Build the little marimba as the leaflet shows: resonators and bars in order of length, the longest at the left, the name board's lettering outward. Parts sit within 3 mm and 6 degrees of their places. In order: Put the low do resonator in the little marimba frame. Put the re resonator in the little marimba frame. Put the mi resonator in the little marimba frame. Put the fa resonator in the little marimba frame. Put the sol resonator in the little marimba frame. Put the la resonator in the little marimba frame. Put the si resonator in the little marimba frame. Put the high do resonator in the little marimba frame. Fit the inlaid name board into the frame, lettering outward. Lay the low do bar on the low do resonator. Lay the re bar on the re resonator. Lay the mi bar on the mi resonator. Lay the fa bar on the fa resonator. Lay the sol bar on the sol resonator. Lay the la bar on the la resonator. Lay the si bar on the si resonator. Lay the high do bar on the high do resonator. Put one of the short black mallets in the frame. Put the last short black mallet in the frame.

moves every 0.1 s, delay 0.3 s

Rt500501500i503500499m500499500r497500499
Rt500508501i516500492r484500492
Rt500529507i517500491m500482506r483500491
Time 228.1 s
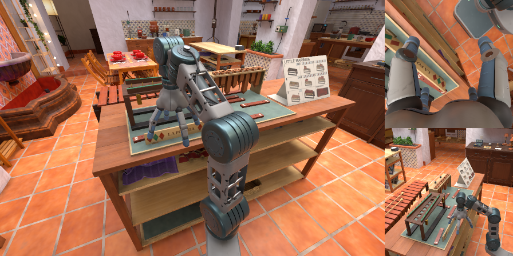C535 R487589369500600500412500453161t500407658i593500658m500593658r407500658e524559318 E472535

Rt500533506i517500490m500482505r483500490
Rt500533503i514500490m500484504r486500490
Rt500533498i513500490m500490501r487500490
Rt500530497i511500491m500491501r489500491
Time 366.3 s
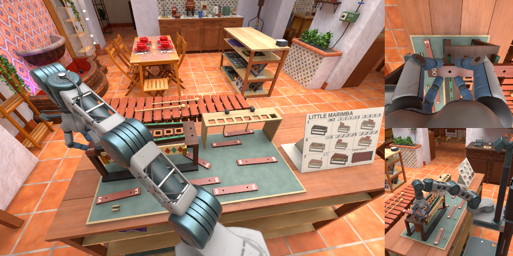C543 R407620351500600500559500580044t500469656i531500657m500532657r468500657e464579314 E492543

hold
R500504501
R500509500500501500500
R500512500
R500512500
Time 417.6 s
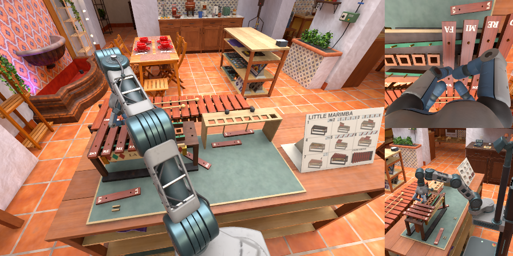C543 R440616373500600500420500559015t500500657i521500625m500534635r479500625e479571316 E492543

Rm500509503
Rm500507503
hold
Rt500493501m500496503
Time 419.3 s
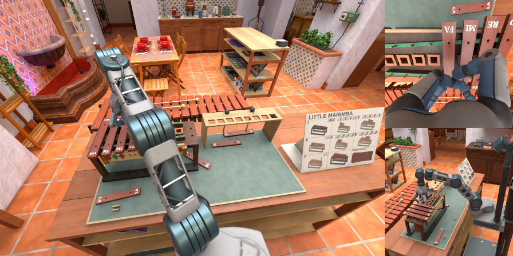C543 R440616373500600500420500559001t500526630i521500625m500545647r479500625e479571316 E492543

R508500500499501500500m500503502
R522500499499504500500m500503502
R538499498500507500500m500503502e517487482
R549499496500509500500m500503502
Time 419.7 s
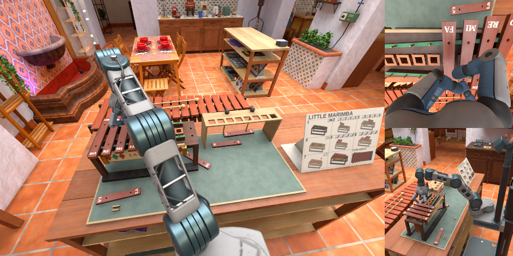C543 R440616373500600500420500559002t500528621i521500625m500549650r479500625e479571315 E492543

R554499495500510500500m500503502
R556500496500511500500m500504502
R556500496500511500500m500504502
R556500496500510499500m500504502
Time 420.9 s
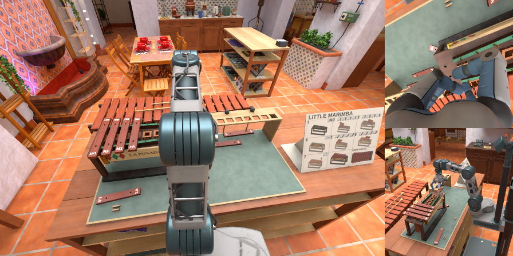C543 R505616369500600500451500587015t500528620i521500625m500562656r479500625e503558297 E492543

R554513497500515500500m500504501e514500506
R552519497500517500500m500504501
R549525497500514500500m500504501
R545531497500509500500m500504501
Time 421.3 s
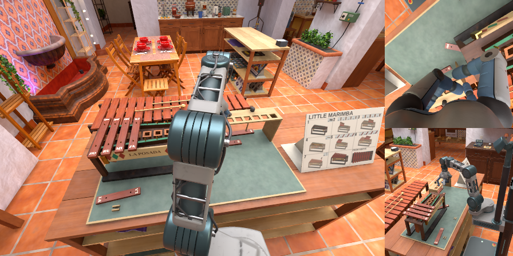C543 R528618368500600500468500595020t500528620i521500625m500567657r479500625e509558299 E492543

R538537497500505499500m500504500
R532543498m500505500
R525548499m500505500
R519552499
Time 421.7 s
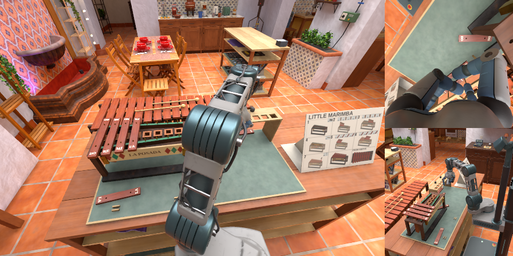C543 R548629366499600500485500599025t500528620i521500625m500572658r479500625e516560303 E492543

R512551499503499500500m500504500
R506548499507500500500m500504500e509510501
R502545499512500501500m500504500
R500541500517499502500m500504500
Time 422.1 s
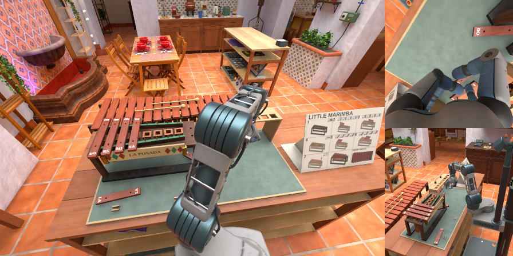C543 R558650366499600500486500599030t500528620i521500625m500577658r479500625e522563309 E492543

R499537507518500502500m500504500
R496535516517500502500m500504500
R494529524513500501500m500504500
R494520530507499501500m500503500
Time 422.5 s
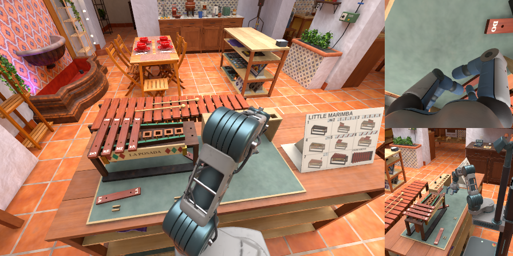C543 R560669366497598518486482597035t500528620i521500625m500582658r479500625e526566307 E492543

R495512533
R495507533501500500500
R495504530
R495502527
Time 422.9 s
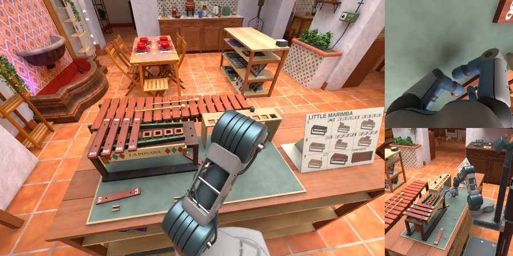C543 R558680377495595532486468594040t500528620i521500625m500587658r479500625e531571314 E492543

R496502519
R499501509
hold
hold
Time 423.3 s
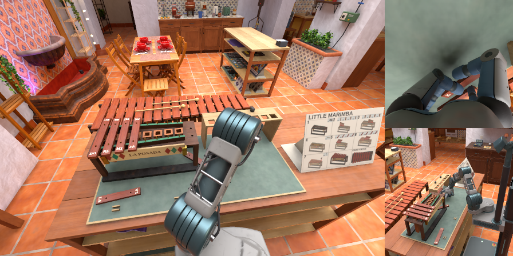C543 R556682389495595532486468594040t500528620i521500625m500587658r479500625e531575321 E492543

hold
R500504499497500499500
R500507498495500499500
R501507499496500500500
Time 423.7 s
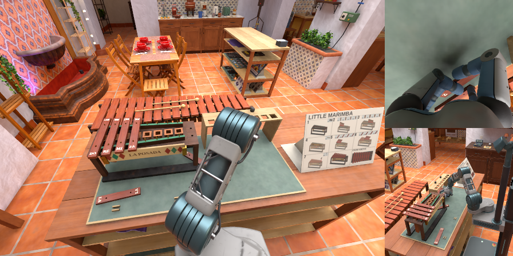C543 R556682390495595532486468594040t500528620i521500625m500587658r479500625e531575321 E492543

hold
R501501497e499502496
R500500493
R500500484
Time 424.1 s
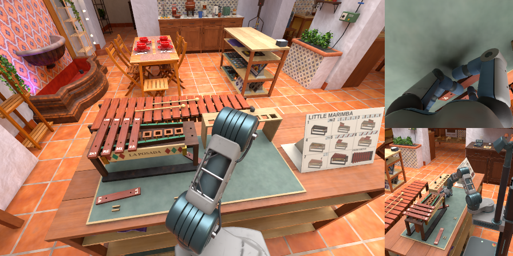C543 R556684390496596527486472595040t500528620i521500625m500587658r479500625e532576324 E492543

R501500476
R501500471m500500499
R501500470m500499499
R502500470
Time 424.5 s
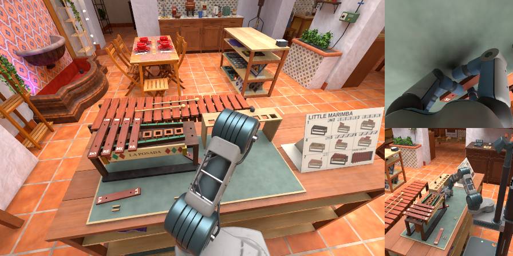C543 R556684385496596527486472595041t500528620i521500625m500588658r479500625e531575319 E492543

R502500471m500498500
R501500471m500497501
R501500471m500497502
R502500471m500496503
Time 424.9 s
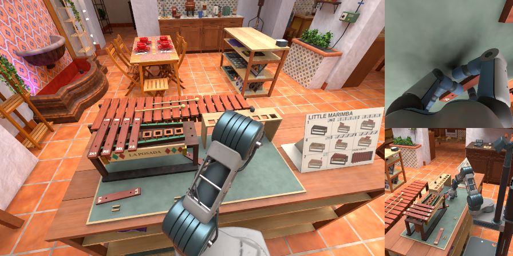C543 R557684374496596528486472595041t500528620i521500625m500588657r479500625e530572313 E492543

R502500470m500496503
R501501470
R501500471
R501500471m500499500
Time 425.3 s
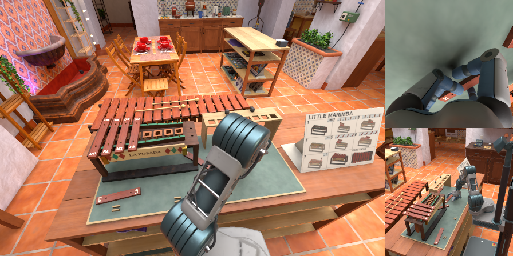C543 R558684360496596528486472595040t500528620i521500625m500587658r479500625e530568304 E492543

R501500473m500503498e499492490
R501496485m500504497e498492496
R501492497m500504497e496494499
R500489502m500501499
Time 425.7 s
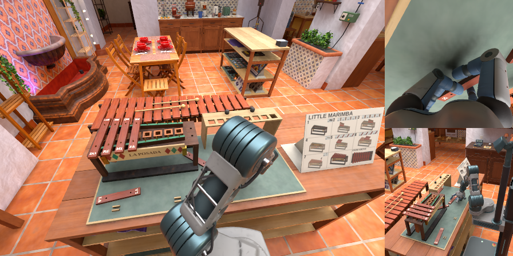C543 R558684348496596528486472595039t500528620i521500625m500586659r479500625e529565298 E492543

R500486501m500499501
R500482501m500498501
R500479500
R500477500
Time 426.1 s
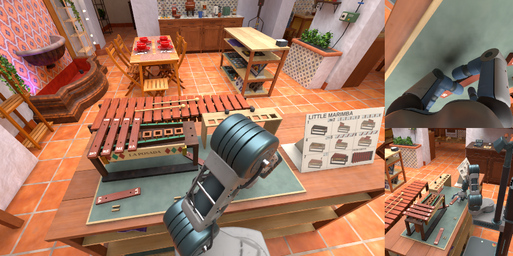C543 R558680346496596527486472595042t500528620i521500625m500589656r479500625e527562297 E492543

R501478500
R501486501
hold
hold
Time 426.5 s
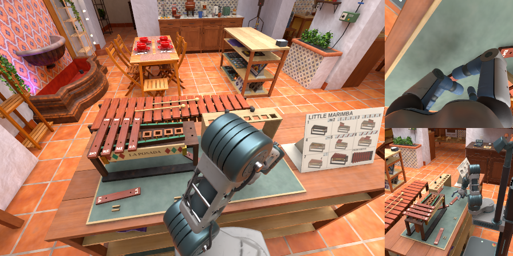C543 R558671346496596527486472595041t500528620i521500625m500588657r479500625e521559293 E492543

hold
hold
R504500513501500500500
R509500526503500500500
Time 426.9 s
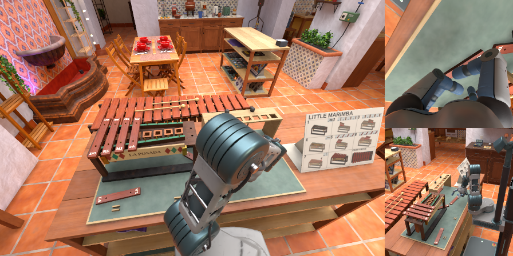C543 R558669346496596527486472595041t500528620i521500625m500588657r479500625e521559293 E492543

R514501536504500500500
R515500540505500500500
R515500541505500501500
R515500542505500501500
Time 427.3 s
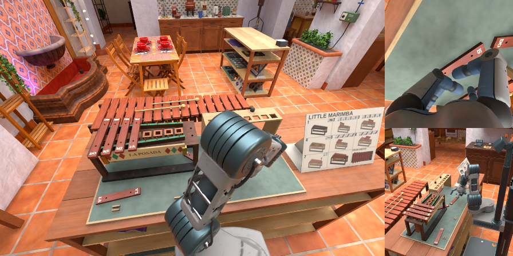C543 R562669355495595530486469594040t500528620i521500625m500588657r479500625e525561298 E492543

R516500542505500501500
R516500542505500500500
R516500542505500500500
R515500541506500500500
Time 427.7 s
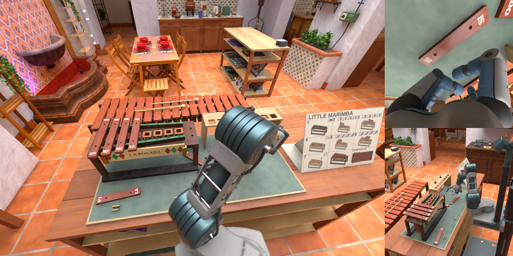C543 R568669373494593536486463592040t500528620i521500625m500588657r479500625e533565309 E492543

R513502540506500501500
R511505537505500501500
R506510531
R502514524e506516516
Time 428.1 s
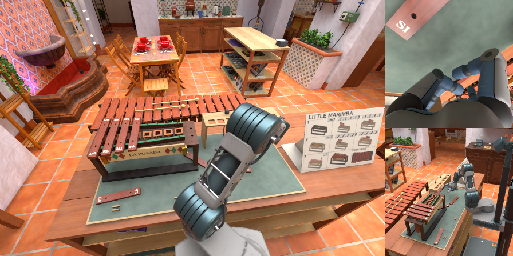C543 R574670391493590542487457589040t500528620i521500625m500588657r479500625e541570319 E492543

R499517519
R498517517
R498517517
R497517516
